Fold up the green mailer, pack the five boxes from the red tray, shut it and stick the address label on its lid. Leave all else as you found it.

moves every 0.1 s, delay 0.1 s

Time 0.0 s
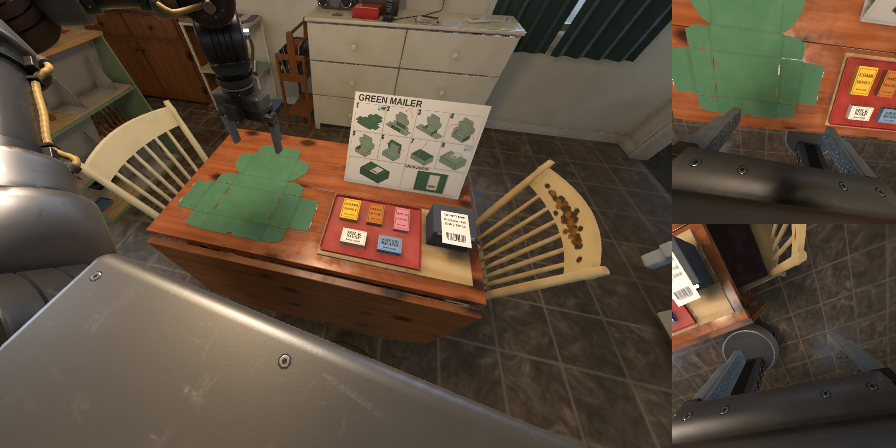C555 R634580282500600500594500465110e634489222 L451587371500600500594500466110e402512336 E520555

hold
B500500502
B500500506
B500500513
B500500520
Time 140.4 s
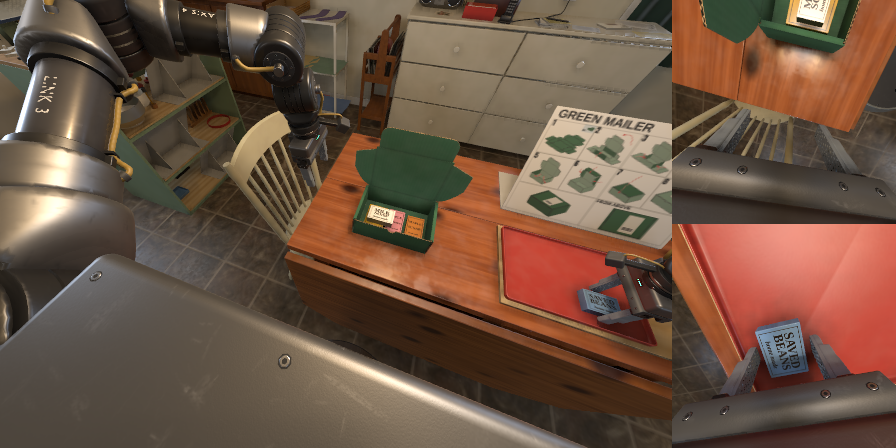C555 R656637287500600499536500593067e655540233 L488605368513599509467513407087e422520346 E520555

hold
hold
R500500500500500500494
hold
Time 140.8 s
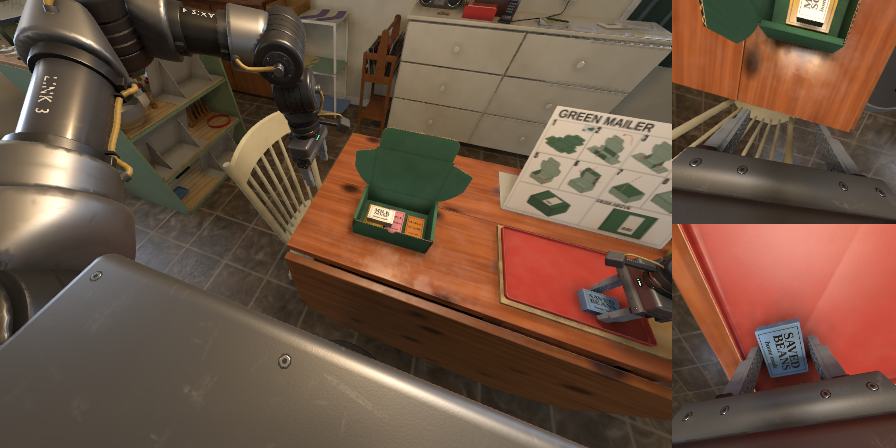C555 R656638287500600499536501593056e655540233 L488605368513599509467513407087e422520346 E520555

R499500499500500500494
hold
R500500500500500500494
hold
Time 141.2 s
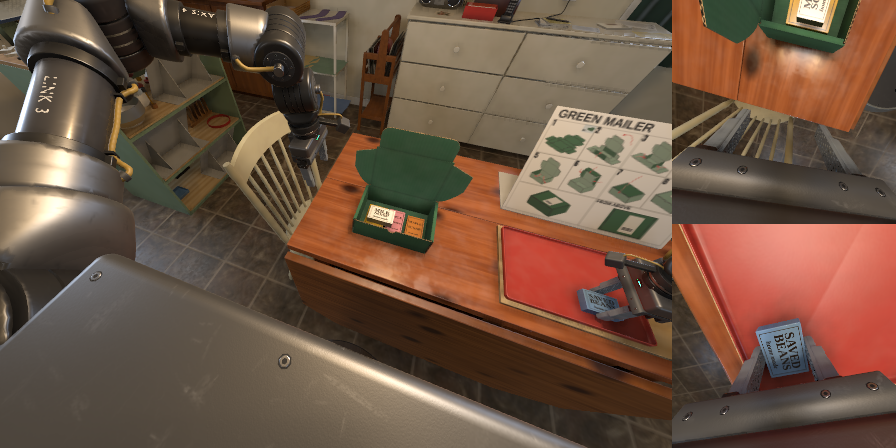C555 R656638287500600499536501593051e655540233 L488605368513599509467513407087e422520346 E520555

hold
R500493500
R500483500501500501500
R494468503
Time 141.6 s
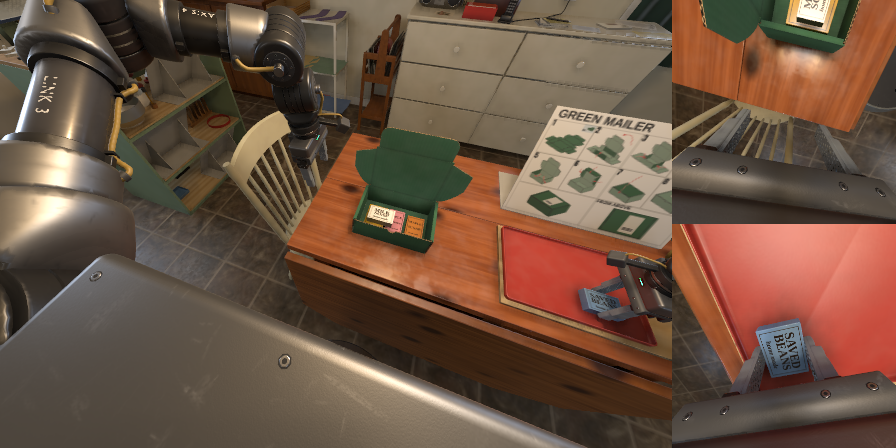C555 R656634287500600500536500593051e655539232 L488605368513599509467513407087e422520346 E520555

R483455509
R469455518
R456468526
R448484531
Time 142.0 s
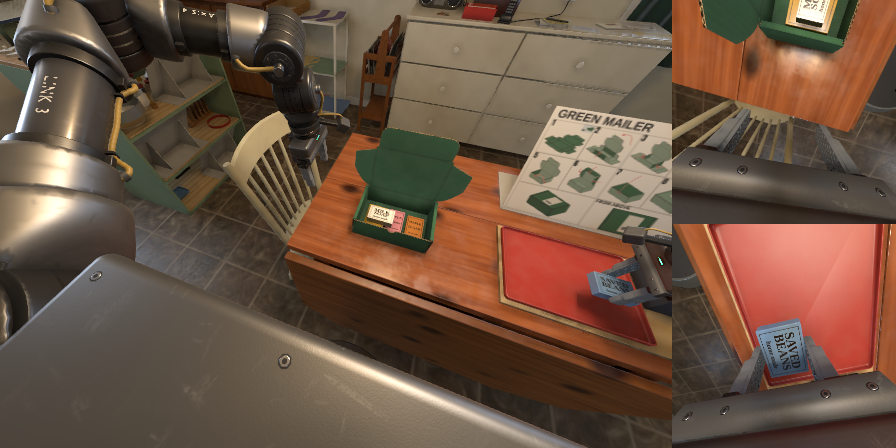C555 R645618294500600501536500593051e653532236 L488605368513599509467513407087e422520346 E520555

R444494534e483489544
R442498535500499500500e479490547
R442498534e476491547
R442497534
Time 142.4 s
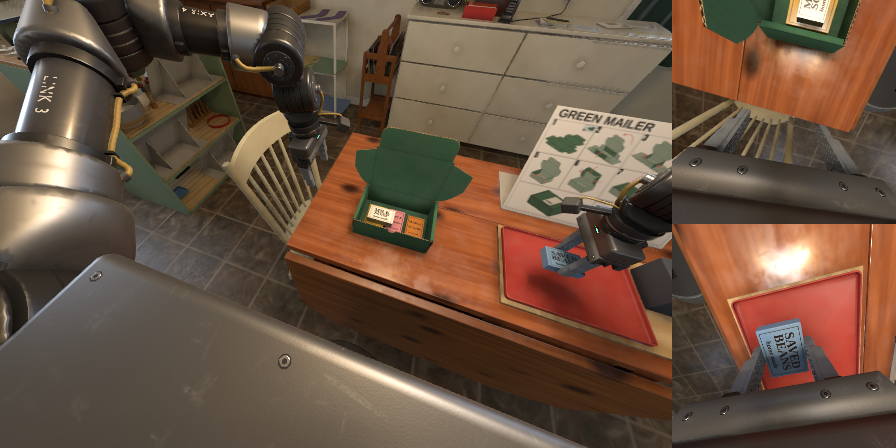C555 R621616308500600500536500593051e644527256 L488605368512599509467513407087e422520346 E520555

R441497535500499501500
R441499535
R442499534e461497545
R440499533e454489543
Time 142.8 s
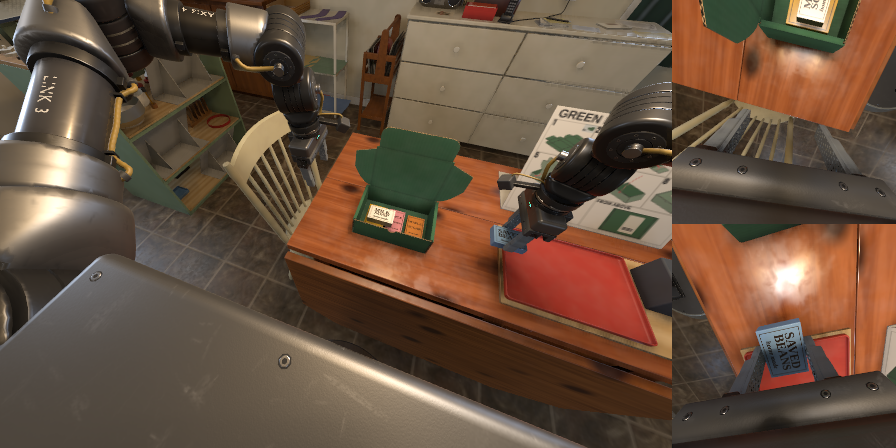C555 R596616323500600500535500594051e629526276 L488605368512599509467513407087e422520346 E520555

R439498530501499500500e451489539
R438499527e452497536
R439502525e452503533
R441507527e448508532
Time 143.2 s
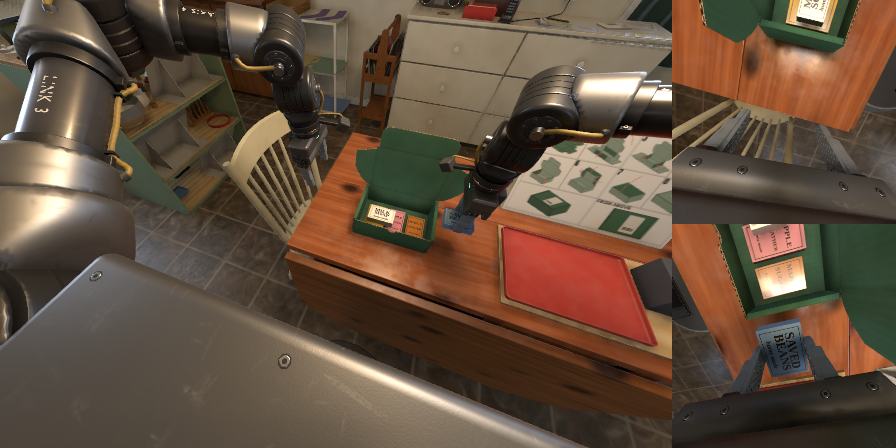C555 R571616335500600500534500594051e608524292 L488605368513599509467513407087e422520346 E520555

R444514531e445515530
R458515526e455515522
R479508513
R496501503
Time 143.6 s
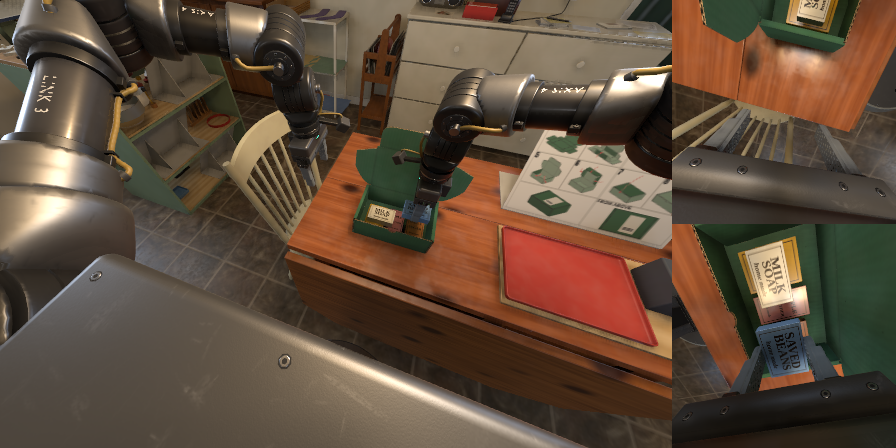C555 R553620344500600500534500594051e591528301 L488605368513599509467513407087e423520345 E520555

hold
hold
hold
hold
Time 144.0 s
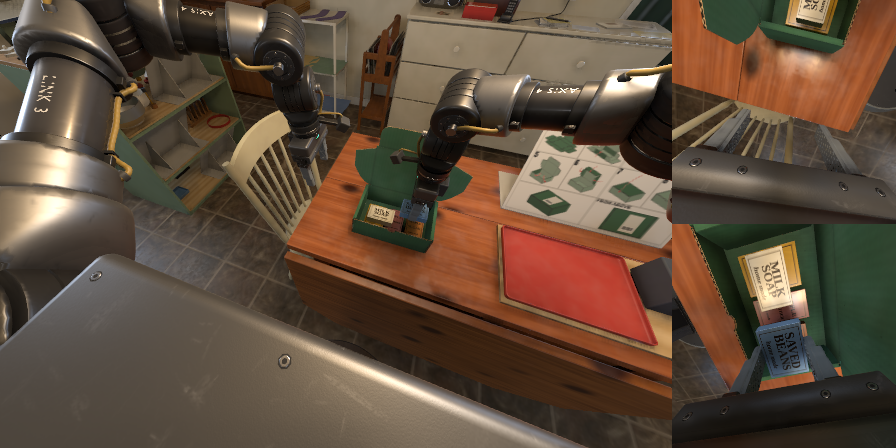C555 R553620345500600501534500594051e591529301 L488605368513599509467513407087e422520346 E520555

R500500500
hold
R500500500
hold
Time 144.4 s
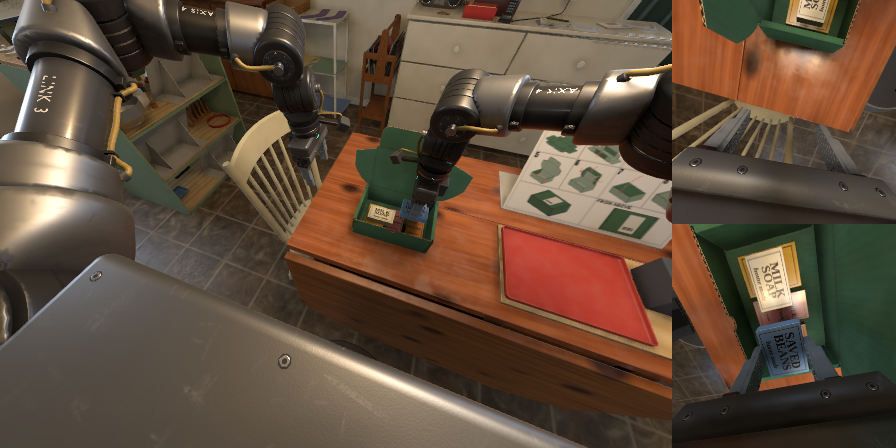C555 R553620345500600501534500594051e591529301 L488605368513599509467513407087e422520346 E520555

hold
R500512499
R501524499499500500500
R501531499
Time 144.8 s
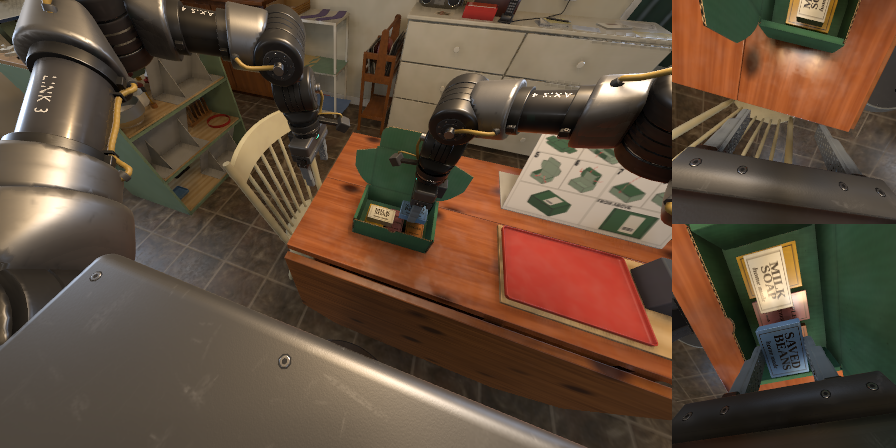C555 R553625345500600500534500594051e591532302 L488605368513599509467513407087e422520346 E520555

R500530500
R500523500
R500514500
R500506500
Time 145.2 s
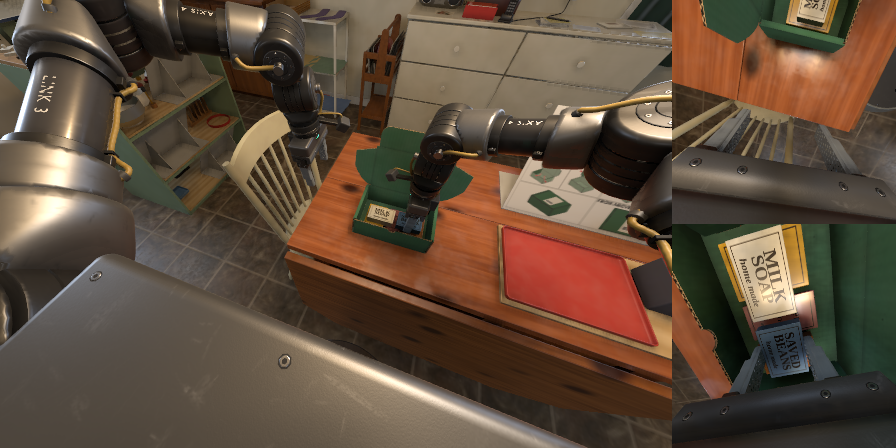C555 R553635345500600499534501594051e590539303 L488605368513599509467513407087e422520346 E520555

R500502499
hold
hold
R500500500
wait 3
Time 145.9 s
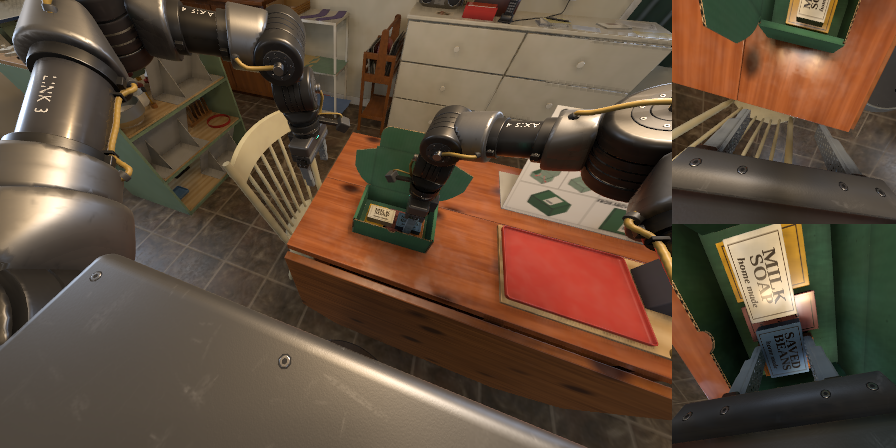C555 R553635345500600500534501594051e590539303 L488605368513599509467513407087e422520346 E520555

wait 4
R500500500500500500510 L500500500500500500460
R500500500500500500508 L500500500500500500460
L500500500500500500460
L500500500500500500463
hold
